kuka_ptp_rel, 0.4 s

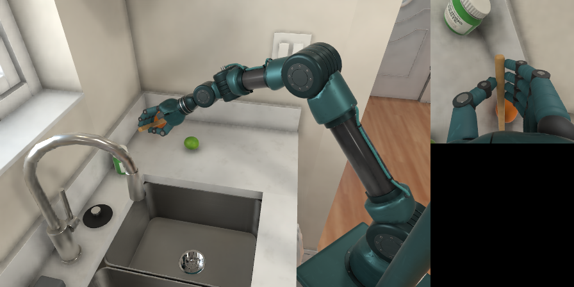R joints -14 38 86 -29 3 6, 748 351 1017, 55 64 -55, 65 9 76, 10, tips 0 -18 144, 35 11 147, 12 11 146, -12 10 146, -35 10 146. Camera -124 633 1643, 66 -42 -63, -54 -84 -1

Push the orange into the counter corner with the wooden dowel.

PTP_REL {A1 -14.23, A2 -10.26, A3 13.82, A4 29.56, A5 -7.94, A6 17.17}
GRIP(0.0)
